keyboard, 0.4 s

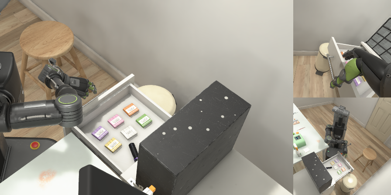R -189 1366 1124, 6 97 25, 100 -7 4, 83, tips 16 -3 113, 25 100 109, 7 103 114, -12 46 64, -26 44 58. Camera 1497, 5 78 63, 100 -7 0

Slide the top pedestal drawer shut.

> a16 f50 w17 i3 e1
